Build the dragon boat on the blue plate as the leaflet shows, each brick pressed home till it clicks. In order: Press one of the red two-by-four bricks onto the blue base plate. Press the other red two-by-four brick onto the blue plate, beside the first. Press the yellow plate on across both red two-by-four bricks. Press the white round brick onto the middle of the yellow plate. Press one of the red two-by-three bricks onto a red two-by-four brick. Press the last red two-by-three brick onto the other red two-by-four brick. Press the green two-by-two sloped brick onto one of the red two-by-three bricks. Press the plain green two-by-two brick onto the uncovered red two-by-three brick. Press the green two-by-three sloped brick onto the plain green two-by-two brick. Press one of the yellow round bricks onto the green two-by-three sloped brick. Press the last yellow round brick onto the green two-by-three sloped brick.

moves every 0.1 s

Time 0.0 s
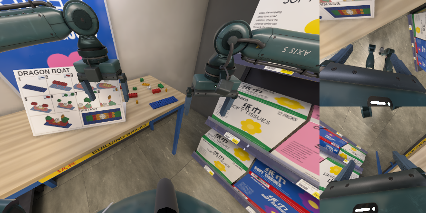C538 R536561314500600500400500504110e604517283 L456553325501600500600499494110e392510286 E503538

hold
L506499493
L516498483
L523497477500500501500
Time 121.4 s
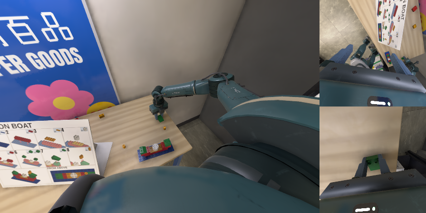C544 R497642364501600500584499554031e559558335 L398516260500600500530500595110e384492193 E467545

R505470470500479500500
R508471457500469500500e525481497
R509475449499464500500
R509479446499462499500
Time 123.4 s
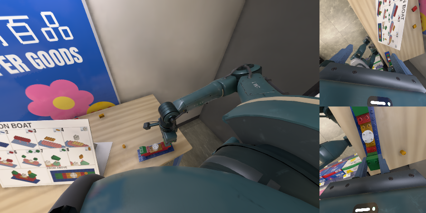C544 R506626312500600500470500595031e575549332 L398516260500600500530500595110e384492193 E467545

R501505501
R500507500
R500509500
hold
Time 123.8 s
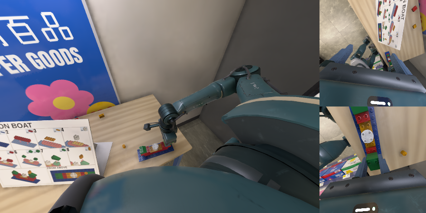C544 R506628312500600501470499595031e575550332 L398516260499600500530500595110e384492193 E467545

R500505499
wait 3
R500502500
R500500500500500500513
hold
hold
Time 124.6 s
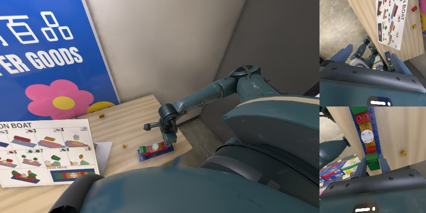C544 R506628312500600501470499595039e575550332 L398516260500600500530500595110e384492193 E467545

hold
R500497500
R499487500
R496475502500501500490
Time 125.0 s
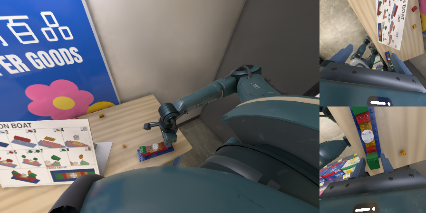C544 R506625312500600501470499595044e575549332 L398516260499600500530500595110e384492193 E467545

R487467508500504500500
R475468514499507500500
R463490517499510500500
R455515516500513500500e453507513
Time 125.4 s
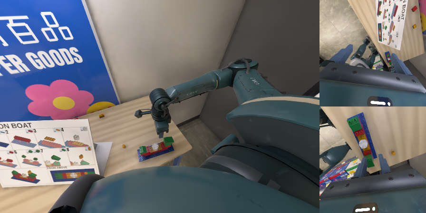C544 R496615318500600500480500598034e567546335 L398516260499600500530500595110e384492193 E467545

R450526508500514500500
R447525501501514500500
R446524494501514500500
R446523490500514501500
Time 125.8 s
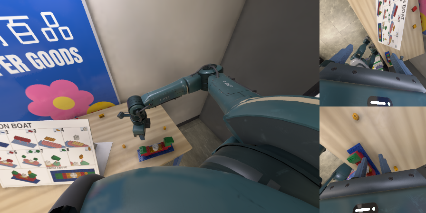C544 R474625319501600500501500600034e543553338 L398516260499600500530500595110e384492193 E467545

R447521487500513501500
R451519486501512501500
R460515488501510501500
R472511492500507501500
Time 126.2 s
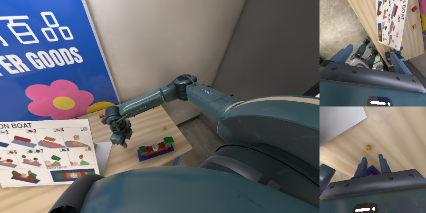C544 R453633314501600500518500598034e523560333 L398516260499600500530500595110e384492193 E467545

R486506496
R496502499500501500500
hold
hold
hold
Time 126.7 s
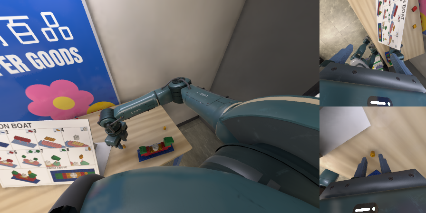C544 R449634313501600500522500598034e519561332 L398516260499600500530500595110e384492193 E467545

R499511501501500500496
R499521501
R499523500
R500519500
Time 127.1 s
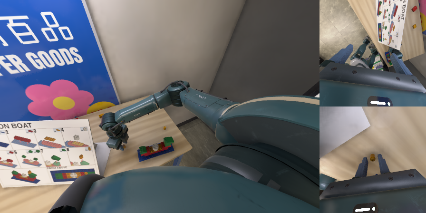C544 R449641313501600501522499598030e518565330 L398516260500600500530500595110e384492193 E467545

R500511500
hold
hold
R500502500500500500470
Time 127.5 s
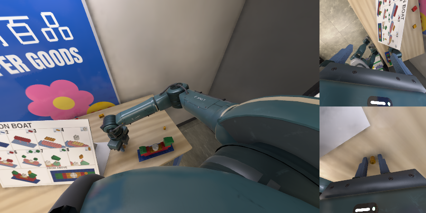C544 R448643313501600501522499598030e518566330 L398516260499600500530500595110e384492193 E467545

hold
hold
hold
hold
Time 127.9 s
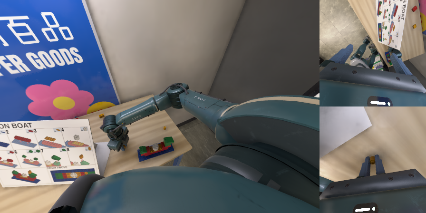C544 R448644313500600500521500598015e518566330 L398516260500600500530500595110e384492193 E467545

hold
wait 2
R505488502501504500500
R512474501501509500500
R525464497500517500500e525482514
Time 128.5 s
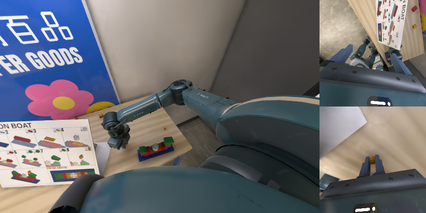C544 R452636312500600501531499595015e521563332 L398516260500600500530500595110e384492193 E467545

R540461494499525500500e538480516
R551466494500529500500
R557473496500530500500
R561479497500531499500
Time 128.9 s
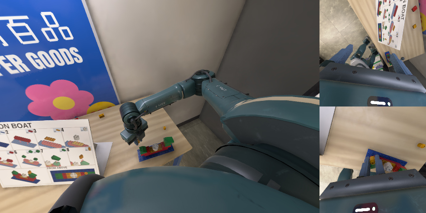C544 R475623310500600501568500574015e541556337 L398516260500600500530500595110e384492193 E467545

R561482498499530499500
R562486498499530500500
R559492498500529500500
R545503498500522499500
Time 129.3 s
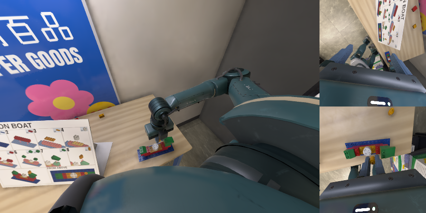C544 R500618309499600501592500538015e568553334 L398516260500600500530500595110e384492193 E467545

R529510499500514499500
R513509499500506499500
R504504500
hold
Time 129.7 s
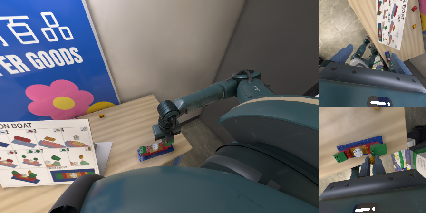C544 R505621309500600501595499530015e576553330 L398516260500600500530500595110e384492193 E467545

hold
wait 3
R503500503
R505500505
hold
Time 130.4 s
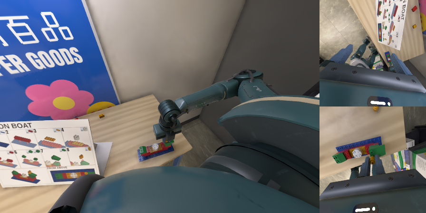C544 R506621310501600501595499530015e577553330 L398516260500600500530500595110e384492193 E467545

R501501501
R500503500
R500504500
R500505500
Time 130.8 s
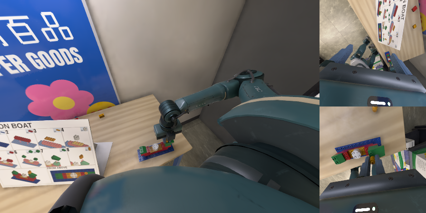C544 R507622310501600501595499530015e578553330 L398516260500600500530500595110e384492193 E467545

R500506500e498499501
hold
R500506500
hold
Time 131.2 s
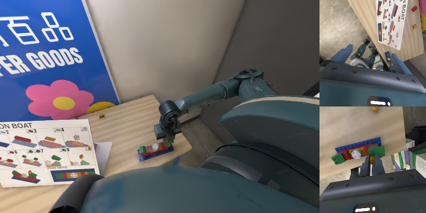C544 R506622311500600501595499531015e577552330 L398516260499600500530500595110e384492193 E467545

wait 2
R500502500
R500498500
R499497500
hold
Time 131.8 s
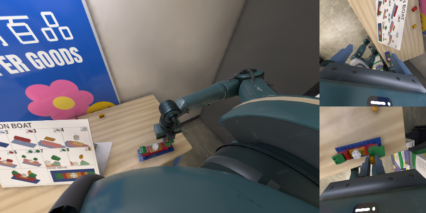C544 R506621310500600501595499530015e577552330 L398516260500600500530500595110e384492193 E467545

R499501500
R499503500
R500505500
R500505500
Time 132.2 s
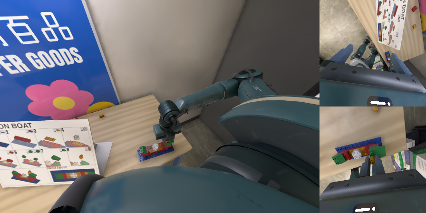C544 R506622310500600501595499531015e577553330 L398516260499600500530500595110e384492193 E467545

R501505500
hold
hold
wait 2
R501501500
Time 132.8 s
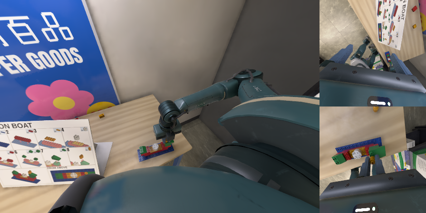C544 R506622310500600501595500531015e577553330 L398516260500600500530500595110e384492193 E467545

R501498500
R501497501
hold
R500501500
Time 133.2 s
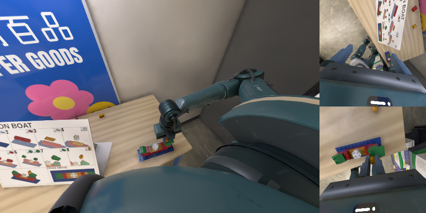C544 R506621310500600501595499531015e577552330 L398516260500600500530500595110e384492193 E467545

R500503500
R500505500
R500505500
R500505500
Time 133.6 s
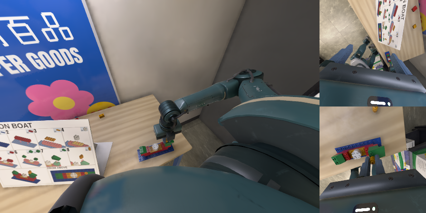C544 R506622311500600501595499531015e577553330 L398516260499600500530500595110e384492193 E467545

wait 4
R500501500
R500498500
R500497499
hold
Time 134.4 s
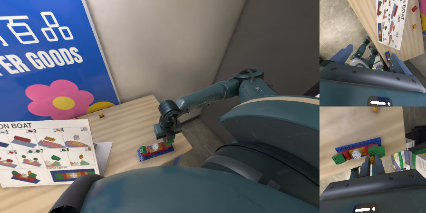C544 R506621310501600501595499531015e577552330 L398516260500600500530500595110e384492193 E467545

R499501499
R499503500
R500505500
R501505500
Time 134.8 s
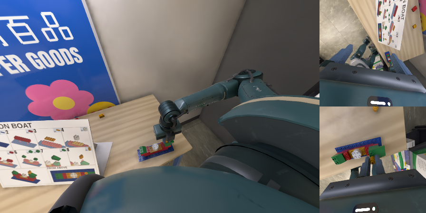C544 R506622310500600501595499531015e577553330 L398516260499600500530500595110e384492193 E467545

R501504500
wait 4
R501503500
hold
R501504500
hold
R501505500
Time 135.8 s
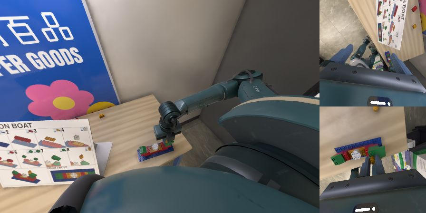C544 R506623310500600501595500531015e577553330 L398516260500600500530500595110e384492193 E467545

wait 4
R501502500
R501500500500501500513
hold
hold
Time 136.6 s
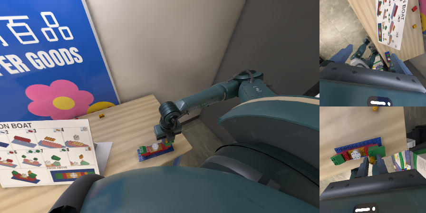C544 R506623310500600501595500530028e577553330 L398516260500600500530500595110e384492193 E467545

hold
R499497500
R499487501
R499475502500500500506
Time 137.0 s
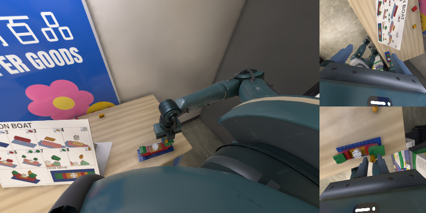C544 R506619310500600501595500530028e577552330 L398516260499600500530500595110e384492193 E467545

R499462510
R499459520
R499481533e505485499
R498509544
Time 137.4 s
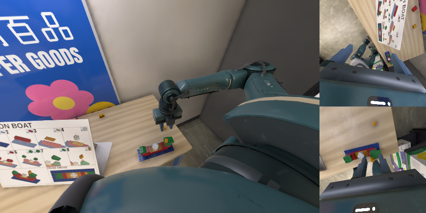C544 R506608321500600501595500530034e580546330 L398516260499600500530500595110e384492193 E467545

R498529547
R499539543500499499500
R499544537
R499545531
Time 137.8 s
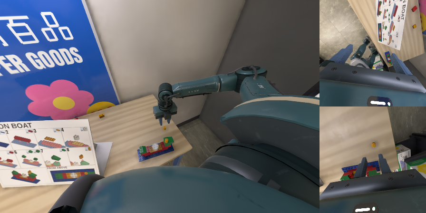C544 R505624339501600500595499530034e577550330 L398516260499600500530500595110e384492193 E467545

R500538520
R500528510
R500515504
hold
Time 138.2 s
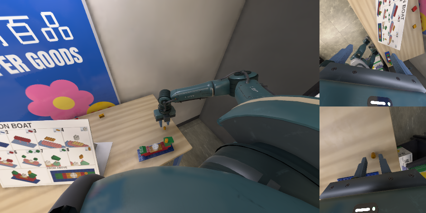C544 R505634343501600501595499530034e575554331 L398516260499600500530500595110e384492193 E467545

R500501500
hold
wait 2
R501511501500500500496
R501521503
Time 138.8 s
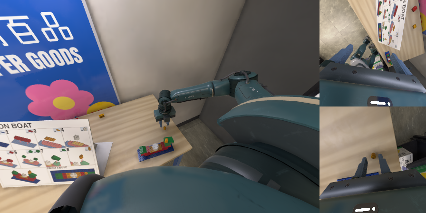C544 R505636343500600501595499530030e574555331 L398516260500600500530500595110e384492193 E467545

R501524502
R500519501
R500511500
hold
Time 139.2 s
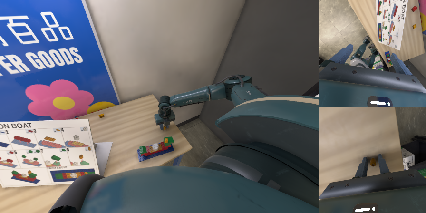C544 R505644344500600501595499530030e572558331 L398516260499600500530500595110e384492193 E467545

hold
R500502500500500500470
hold
hold
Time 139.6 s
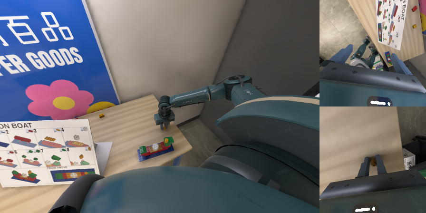C544 R504644344500600500595500531016e573558331 L398516260500600500530500595110e384492193 E467545

hold
hold
hold
R503486499
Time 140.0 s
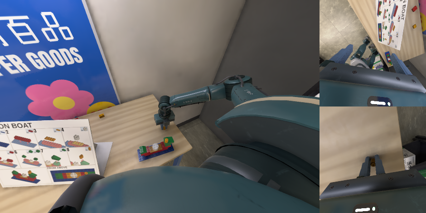C544 R505643344500600500595500530015e573558331 L398516260500600500530500595110e384492193 E467545

R502469496e507484501
R499455485
R498450471
R497459455
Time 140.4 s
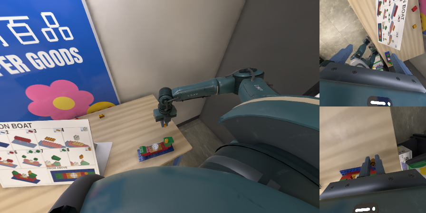C544 R505624335500600501595499531015e577552330 L398516260500600500530500595110e384492193 E467545

R497474446
R498490453
R499500466
R499503481
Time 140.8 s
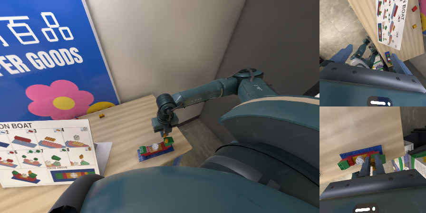C544 R504621317501600501595499531015e577552330 L398516260500600500530500595110e384492193 E467545

hold
R500500500
hold
hold
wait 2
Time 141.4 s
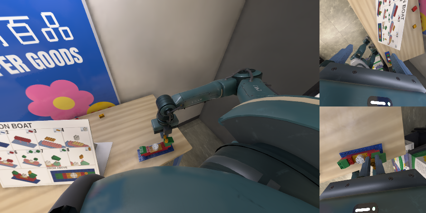C544 R504621316501600501595499531015e576552331 L398516260500600500530500595110e384492193 E467545

R501500499
R503500497
R502501497
R501502499
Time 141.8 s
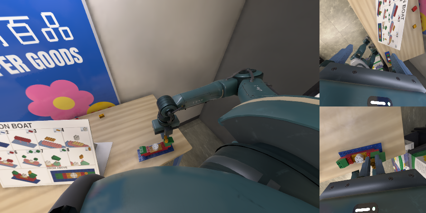C544 R504621316501600501595499531015e577552330 L398516260499600500530500595110e384492193 E467545

R500503500
R500504500
R500505500
R500506500
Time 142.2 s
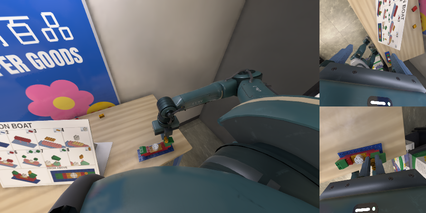C544 R504623316501600501595499531015e577553330 L398516260500600500530500595110e384492193 E467545

hold
hold
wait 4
R500500500500500500513
hold
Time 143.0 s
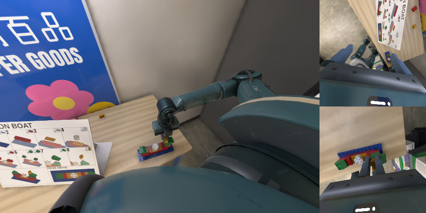C544 R504623316501600501595499531018e576553330 L398516260500600500530500595110e384492193 E467545

hold
hold
R500497500
R500486501e502490502
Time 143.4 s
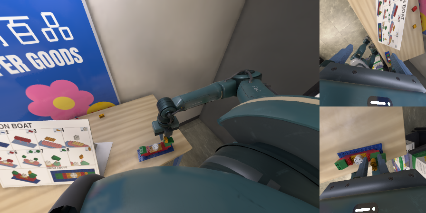C544 R504623316501600501595499531028e576553330 L398516260500600500530500595110e384492193 E467545

R500472503
R501456506
R502446511
R504443518
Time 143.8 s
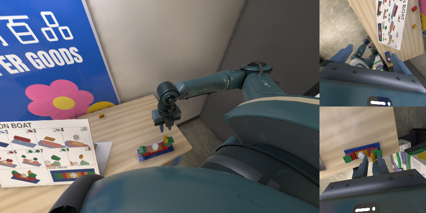C544 R505605318501600501595499531028e579545330 L398516260499600500530500595110e384492193 E467545

R505444524
R506448530499501500500
R507453532
R507465528
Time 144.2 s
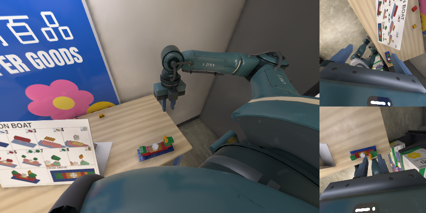C544 R508582330500600500595500530028e582538329 L398516260499600500530500595110e384492193 E467545

R505477521
R502488512
Re499494500
hold
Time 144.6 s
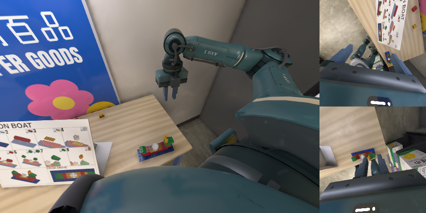C544 R509576336500600500595500530028e582535329 L398516260499600500530500595110e384492193 E467545

hold
R501501500
hold
hold
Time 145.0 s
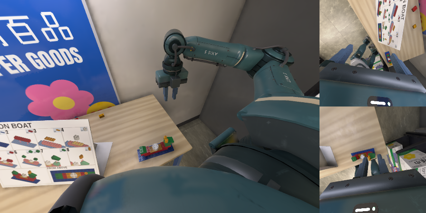C544 R509576336500600500595500530028e583535328 L398516260500600500530500595110e384492193 E467545

hold
hold
hold
hold
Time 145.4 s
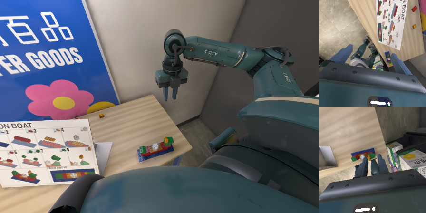C544 R509576336500600500595499530028e583535328 L398516260500600500530500595110e384492193 E467545

hold
hold
hold
hold
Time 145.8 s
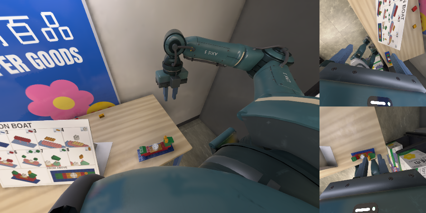C544 R509576336500600500595499530028e583535328 L398516260500600500530500595110e384492193 E467545

done
